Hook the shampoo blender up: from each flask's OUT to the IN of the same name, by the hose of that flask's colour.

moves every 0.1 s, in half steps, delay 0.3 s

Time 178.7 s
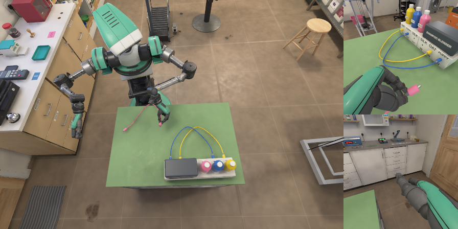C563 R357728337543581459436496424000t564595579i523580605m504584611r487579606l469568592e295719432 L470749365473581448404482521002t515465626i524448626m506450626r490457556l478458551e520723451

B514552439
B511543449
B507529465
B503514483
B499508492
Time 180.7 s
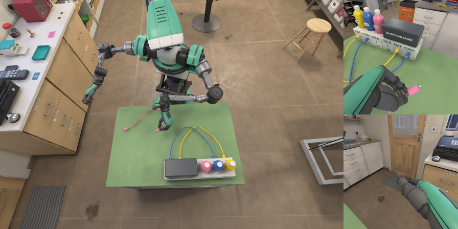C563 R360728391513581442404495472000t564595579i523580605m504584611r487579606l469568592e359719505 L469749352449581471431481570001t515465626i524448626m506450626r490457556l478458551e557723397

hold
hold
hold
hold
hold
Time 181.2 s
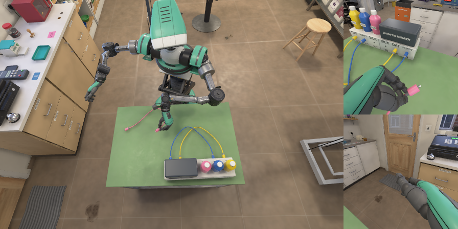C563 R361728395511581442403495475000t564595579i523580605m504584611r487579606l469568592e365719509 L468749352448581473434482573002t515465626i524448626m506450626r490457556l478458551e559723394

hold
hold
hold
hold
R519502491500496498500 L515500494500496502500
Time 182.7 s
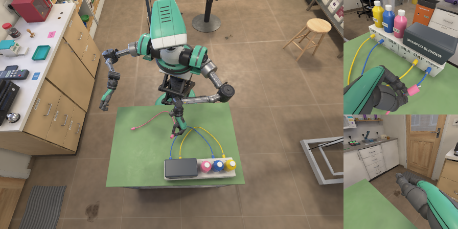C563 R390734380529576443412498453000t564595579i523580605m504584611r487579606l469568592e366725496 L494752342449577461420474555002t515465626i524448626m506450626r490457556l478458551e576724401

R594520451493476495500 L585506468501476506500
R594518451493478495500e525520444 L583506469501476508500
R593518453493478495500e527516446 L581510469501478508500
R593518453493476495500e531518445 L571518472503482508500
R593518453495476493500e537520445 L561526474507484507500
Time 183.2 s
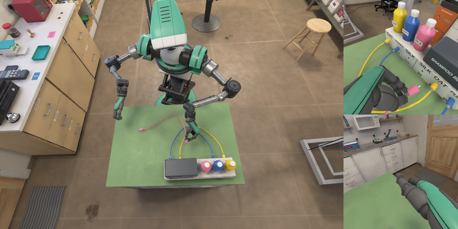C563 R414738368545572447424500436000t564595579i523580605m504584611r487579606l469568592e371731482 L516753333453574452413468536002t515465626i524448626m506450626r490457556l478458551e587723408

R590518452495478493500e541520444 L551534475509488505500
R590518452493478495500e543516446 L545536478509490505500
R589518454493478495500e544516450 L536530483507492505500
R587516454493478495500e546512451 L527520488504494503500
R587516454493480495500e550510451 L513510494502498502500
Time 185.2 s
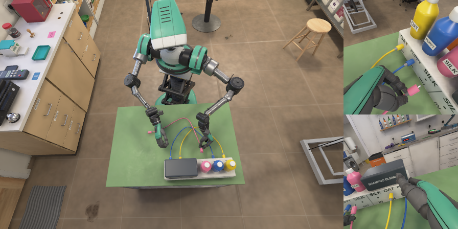C563 R486752332575559470466497406000t564595579i523580605m504584611r487579606l469568592e413738441 L537764324455574451411458518002t515465626i524448626m506450626r490457556l478458551e593722414

L502504488526500501500e470496472
L502502488528500500500
L502502488528500500500
L502504486526500501500
L500504486524500501500
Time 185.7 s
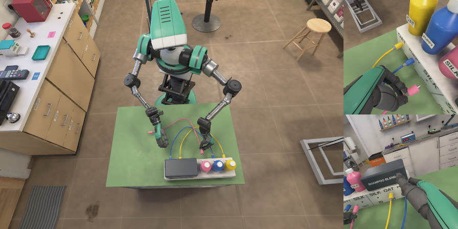C563 R486752332575559470466497406000t564595579i523580605m504584611r487579606l469568592e413738441 L537765321454582466411455509002t515465626i524448626m506450626r490457556l478458551e588723409

L500504484520500501500
L500504486512500500500
L502502488
L501500494502500500500
hold
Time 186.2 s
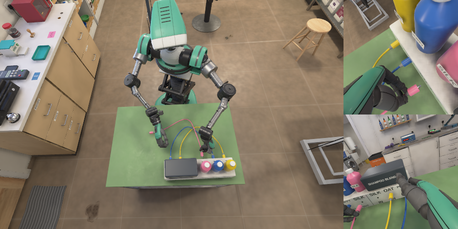C563 R486752332575559470465497406000t564595579i523580605m504584611r487579606l469568592e413738441 L538766318454587484412453499002t515465626i524448626m506450626r490457556l478458551e578723402

hold
hold
L502498498
L501498496498500500500
L501498496
L501498494
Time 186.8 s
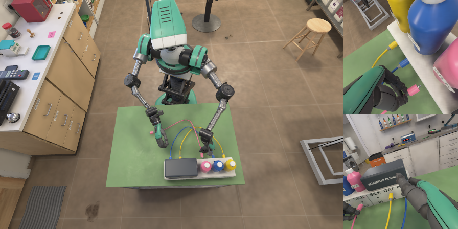C563 R486752332575559470466497406000t564595579i523580605m504584611r487579606l469568592e413738441 L538766317454587485412453499002t515465626i524448626m506450626r490457556l478458551e575723400

L501498494
L499500492
L501500490
L500500488
Lt502481494i498509497m499508496
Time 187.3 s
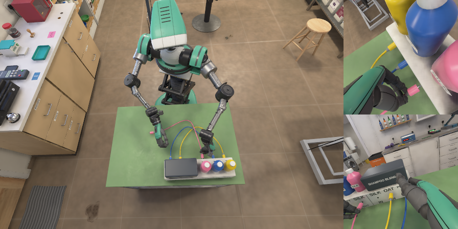C563 R486752332575559470466497406000t564595579i523580605m504584611r487579606l469568592e413738441 L538766316454587485412453499002t515465626i524448626m506450626r490457556l478458551e574723400

Lt502478492i498511496m499509495
Lt503475491i497512495m499510495
Lt503473490i497513495m499511494
L499498494t504469487i496515494m500513493
L499498492t505468486i496515493m501514492
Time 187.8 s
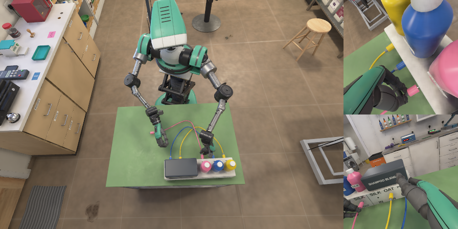C563 R486752332575559470466496406000t564595579i523580605m504584611r487579606l469568592e413738441 L538766314454587485412453499001t514466626i524448626m506450626r490457556l478458551e572723399

L499498490
L496498486
L500500488i498517493
L502502486m499512493
L502502484
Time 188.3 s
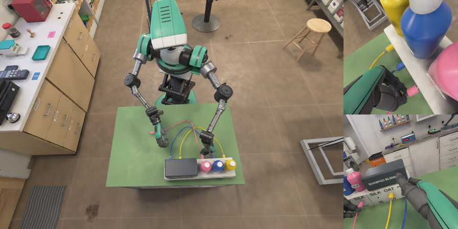C563 R486752332575559470466496406000t564595579i523580605m504584611r487579606l469568592e413738441 L538766314454587485412453499000t512464625i522447626m505452625r490457556l478458551e572722398

L500502482498498500500
L499500480
hold
hold
hold
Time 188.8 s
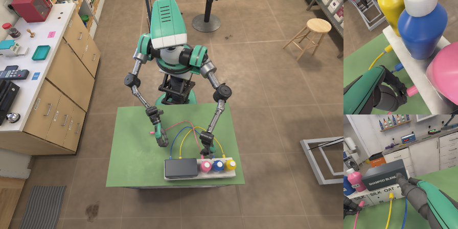C563 R486752333575559470466496406000t564595579i523580605m504584611r487579606l469568592e413738441 L538766313454587485412453499000t513465625i523448626m507452625r490457556l478458551e570722398

hold
L499500492
L499500496
L498500500
L499500504
L497500508
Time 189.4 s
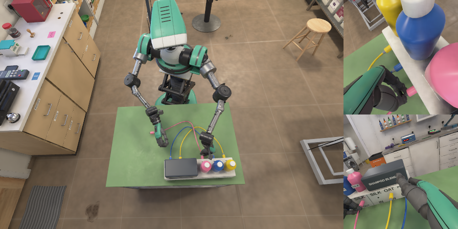C563 R486752333575559470466496406000t564595579i523580605m504584611r487579606l469568592e413738441 L538766312454587485412453499000t513465625i523448626m507452625r490457556l478458551e570722397

L497500510
Lt505471488i497515494m498512494
L499498508t505468486i496516493m498513492
L499498508m498513492
Lm497514492
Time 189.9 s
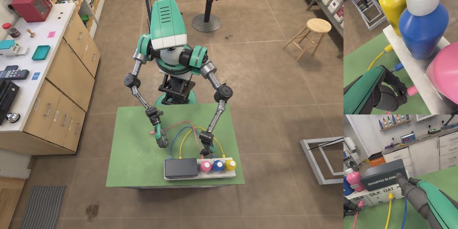C563 R486752332575559470466497406000t564595579i523580605m504584611r487579606l469568592e413738441 L538766313454587484412453499000t513465625i523448626m507451625r490457556l478458551e572723398

Lt505467486
hold
R497498504500502500500 Lt504468486m497514492
R481496511502508500500 L501500504t503477491i498509496m498506495r500501502l500501501
R460496519504516501500 L502500502t502495497i501492501m499493499r500501503l501501503
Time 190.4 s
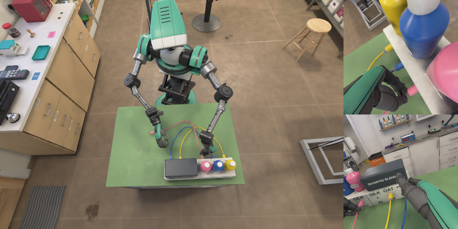C563 R486752332575559470466497406000t564595579i523580605m504584611r487579606l469568592e413738441 L538766313454587484412453499001t514465625i523448626m508451626r490457556l478458551e572723399

R434494533508524503500 L502496502t501508499i501485500m500483500r500502508l501503506
R415494540512532502500e444506532 L504492503t501511499i501482500m499482500r500501505l501502507
R407494543514534502500e442500534 L511482507t500512500i500488499m499486500
R407494541515534504500e448498533 L514470512t500506500i500496499m499495500r500500502
R407494541514534502500e454498530 L513454522r500500502l500500502
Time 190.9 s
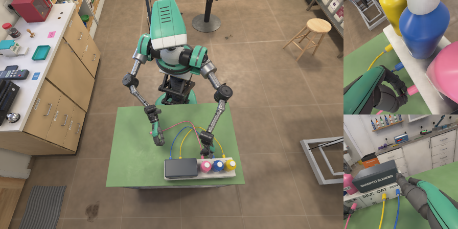C563 R478752335571561465456499410000t564595579i523580605m504584611r487579606l469568592e408740444 L538766313454587484412453499007t515465624i524442627m507443625r490458559l478460554e572723398

R407494541514536502500e458496530 L510442533500502500500t500499500m500501500
R407494543514536500500e460494530 L497446539499508496500r500500502
R405494541514536500500e462492529 L479462537497518494500
R403496541516536498500e464492531 L456484532495526491500r500501501
R403496541516536496500e468490531 L443498528494532489500r500501501
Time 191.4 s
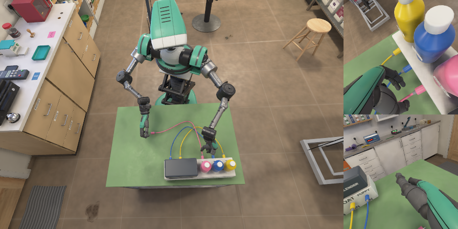C563 R454751345557567452431508429000t564595579i523580605m504584611r486579606l468568592e394740453 L541758317454587484412453499029t515476624i524431625m506431625r490459564l478461560e577720401

R405494541516536496500e469488528 L435504529494536489500
R403496541516536496500e471490528 L435504529494538489500
R403494541516536496500e473490528 L437504529492536489500
R403496541513536494500e473488528 L437502527492536489500
R403496541511534494500 L435502527492536489500
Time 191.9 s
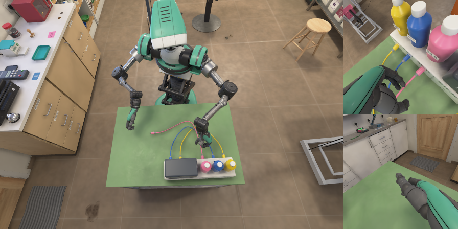C563 R428750356542572444412517456000t564595579i523580605m504584611r486579606l468568592e385738461 L530753326458590490410461522028t515475624i524431625m506431625r490460566l478461560e579719402

R406496539511528494500 L435500529492536489500
R422494533508516497500 L435498529492536489500
R443496524504506499500 L437498529492536489500e485494492
R469498512 L435498529491536491500
L437498529491536491500
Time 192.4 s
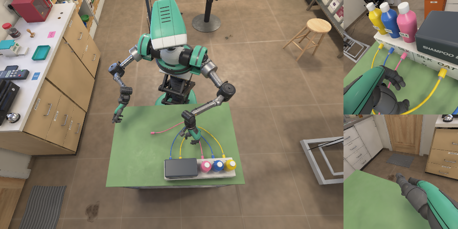C563 R403749366528576442404525486000t564595579i523580605m504584611r487579606l469568592e378736469 L514754333466594496419473552028t515475624i524431625m506431625r490460566l478461560e576720400

L437500529492536489500
R502500500 L437500529492536489500
L435500529490536489500
L437502529491534491500
L439506528493534491500e474496489
